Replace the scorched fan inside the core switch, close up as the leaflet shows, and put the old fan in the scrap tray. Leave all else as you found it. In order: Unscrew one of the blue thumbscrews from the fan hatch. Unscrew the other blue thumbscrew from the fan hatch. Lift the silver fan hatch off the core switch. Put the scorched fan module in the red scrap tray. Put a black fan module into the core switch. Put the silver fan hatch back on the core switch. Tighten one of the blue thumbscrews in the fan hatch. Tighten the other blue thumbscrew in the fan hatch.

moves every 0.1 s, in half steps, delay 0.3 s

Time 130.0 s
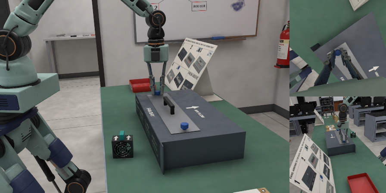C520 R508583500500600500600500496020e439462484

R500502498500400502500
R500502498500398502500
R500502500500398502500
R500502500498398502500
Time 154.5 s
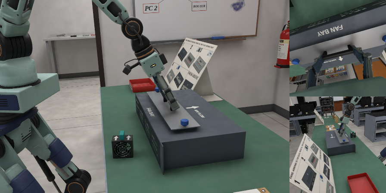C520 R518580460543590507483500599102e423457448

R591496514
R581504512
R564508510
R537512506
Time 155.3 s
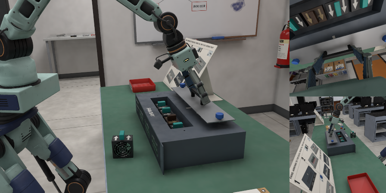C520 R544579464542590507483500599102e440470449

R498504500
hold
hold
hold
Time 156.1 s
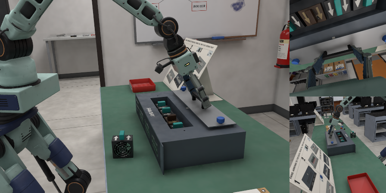C520 R545582464543590507483500599103e441472449

hold
hold
R494488499
R483466497
R466454491
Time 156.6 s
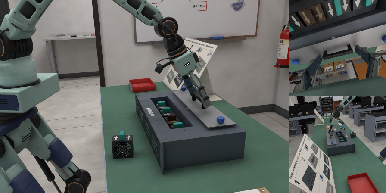C520 R545582464543590507483500599125e441472449

R446458480
R431476470500500500460
R422500464502500500460
R421516462502498502460
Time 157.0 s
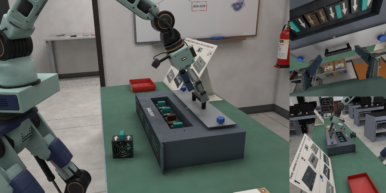C520 R539574462543590507483500599125e433464448

R425520463500498502460
R439518469500498500460
R452514477500500500460
R471508484500500502460
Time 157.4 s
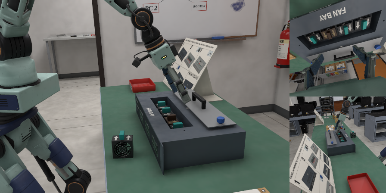C520 R525574455543590508483500599106e423459444

R489504494500500502468
hold
hold
hold
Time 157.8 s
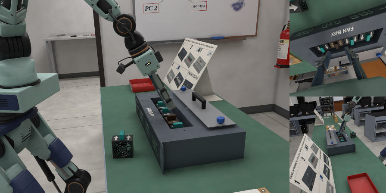C520 R514577449544590508482500598042e416457441

R504514501
R509530503
R512538502
R512538502
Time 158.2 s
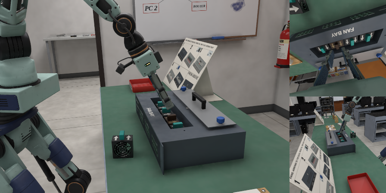C520 R514577449543590508483500598032e418457441

R509534503500498500500
R508528501
R506516499
hold
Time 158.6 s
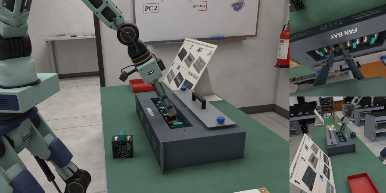C520 R516585450543590508483500598032e422461441

hold
R498500500500500500468
hold
hold
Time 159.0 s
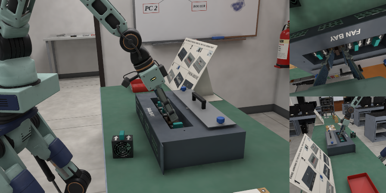C520 R517589450543590508482500598032e425463440

hold
hold
hold
hold
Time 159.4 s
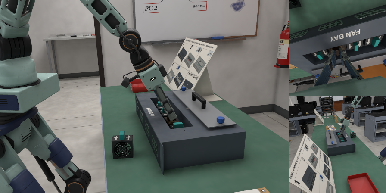C520 R517589450543590508482500598014e425463440

hold
R500496502
R500492502
R500486502
R500478502
R500474500
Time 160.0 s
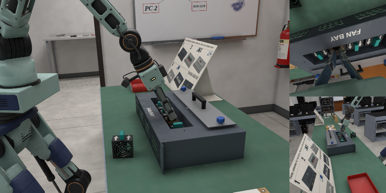C520 R517589450543590508482500598013e425463440

R500476500
R500484500
hold
hold
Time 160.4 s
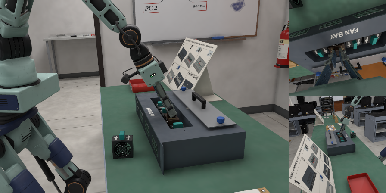C520 R517585450543590508482500598013e423461440

R500474500
R500446500
R500426500
R500416502e457474507
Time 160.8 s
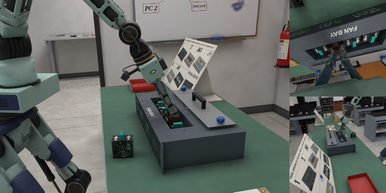C520 R517583450543590508482500598013e422460440

R498414512e457472513
R496420529500496500500
R491452562500490500500
R485486589500488500500
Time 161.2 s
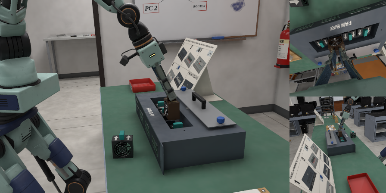C520 R517568450543590508482500598013e414455442

R484504604500488500500
R484504606500486500500
R483504602500486500500
R483504602502486500500
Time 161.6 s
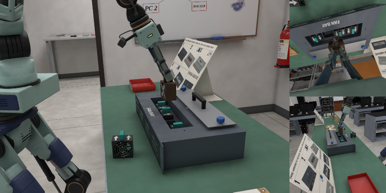C520 R515558466542590511475500597013e410449451

R484502604502484500500
R484502604502484500500
R482504604500486500500
R482504604500486500500
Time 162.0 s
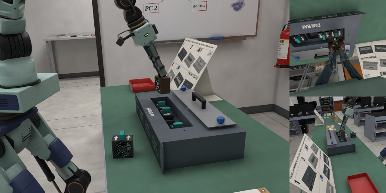C520 R511559486541590514466500594013e411447457

R483502602500486500500
R483502602502486500500e520506527
R483504602502486500500e522508527
R484504604500486500500e524508535
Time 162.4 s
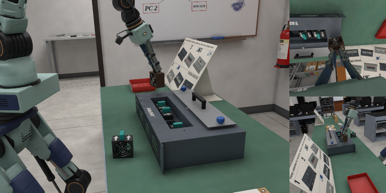C520 R507560509540590519456500590013e413447465

R484502604500486500500
R482502604502486500500
R483502602502486500500
R484504604502486500500
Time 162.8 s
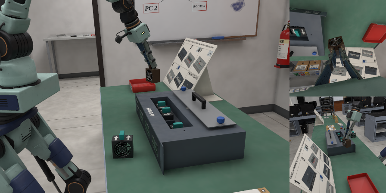C520 R503560531537590523447500585013e418448473

R484504604500486500500
R482502604500486500500
R482502604502486498500
R481506602502486498500
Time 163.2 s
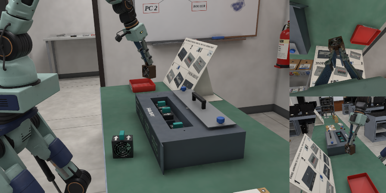C520 R499561554534590527438500579013e424451482

R483518600502488500500
R484532594500490500500
R486550581502492500500
R490560564e526540553
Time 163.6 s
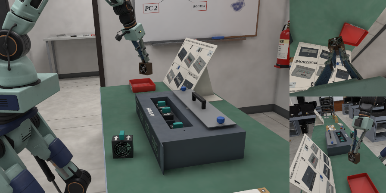C520 R495563580531590531429500571013e431457496

R493556544e519534542
R494540527e509522531
R496520511e504510516
hold
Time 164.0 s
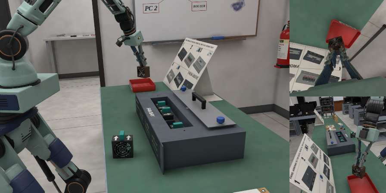C520 R492573595529590532426500568013e436464506

R502500498
hold
R500502500
R500520500
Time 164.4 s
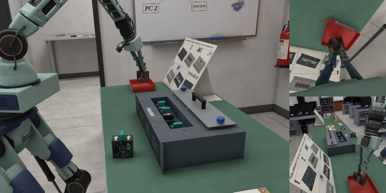C520 R491579599529590533426500568013e437467510

R500538500
R500540500
R498532500
R498522500
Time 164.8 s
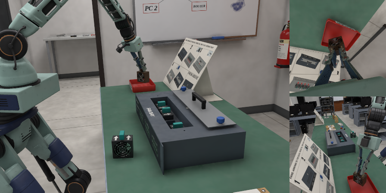C520 R491580599529590533426499568013e438468511

R500516498
R500508498
hold
hold
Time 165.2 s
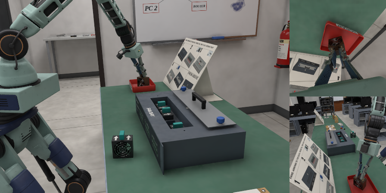C520 R491588599529590533426499568013e439471514

R500500500500500498523
hold
hold
hold
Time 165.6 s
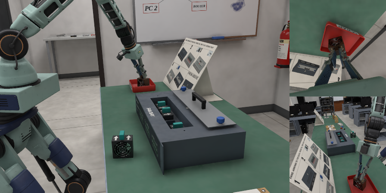C520 R491589599529590533426499568013e439471514

R500500500
hold
R500482500498498502500
R500452498494494503500
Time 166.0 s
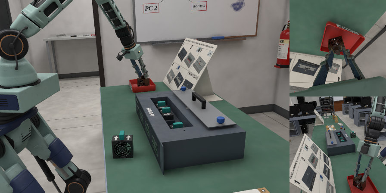C520 R491589599530590533426500568036e439471515

R498442472492492501500
R494458432492490501500
R491478402492490501500
R491490392492490503500
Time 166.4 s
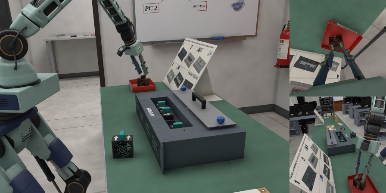C520 R491582598528591531424501565036e439470512

R489494388492490503500e492472420
R491494388492490503500
R491496388490490504500
R491496390490490504500
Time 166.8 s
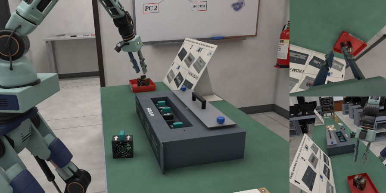C520 R489578577526593528420504559036e436461498

R489498390492488503500
R489498388493488505500
R491498388491488505500
R491500388490488504500e475494433
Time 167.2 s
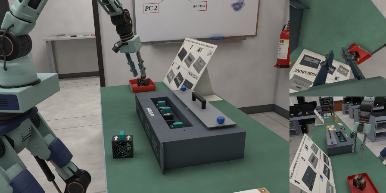C520 R487576549522594524414507551036e430455478

R489502390490488504500e474496435
R491500390490488504500e472498439
R491500390491488505500
R491502388491488505500
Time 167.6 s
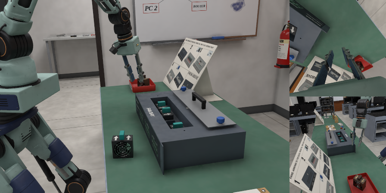C520 R485576528518596521410508544036e426453466

R489502390491488505500
R489502390491488505500
R489502390491488505500
R491502390490488504500e470510452
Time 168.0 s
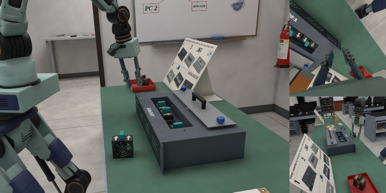C520 R483576500513598515406507534036e417453450

R491500390492486503500e470512452
R489502388493486505500e473512458
R489504390491488505500e478512461
R491504390491488505500
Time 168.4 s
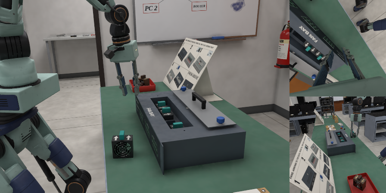C520 R482576479510599511403507525036e412454442

R491504390493488505500
R489504390493488505500
R489504390491488505500
R490504394491488505500
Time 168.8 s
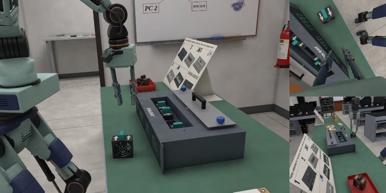C520 R480577455505600507401504515036e406457432

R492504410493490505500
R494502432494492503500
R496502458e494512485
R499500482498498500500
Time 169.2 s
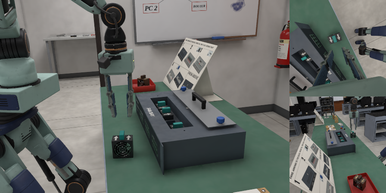C520 R478577431501600502400501505036e402461425

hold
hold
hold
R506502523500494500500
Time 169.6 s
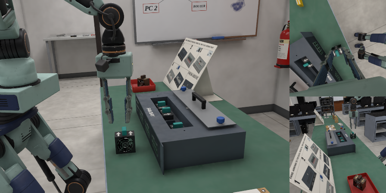C520 R477578423500600501400500502036e400464421

R513504545500488500500
R516514552498488500500
R513528547500490500500
R509538529500492500500
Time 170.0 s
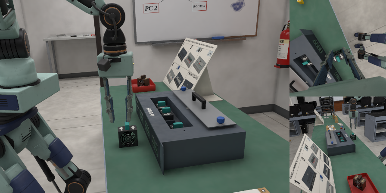C520 R478578427500600501400500499036e401463422

R504542512
R501540504
R500534500
R500518500
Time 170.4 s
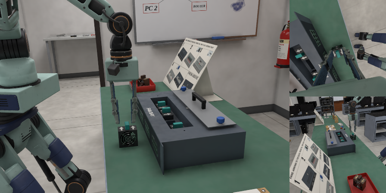C520 R480584435499600499400499492036e407465423

hold
hold
hold
R502500510500496500500
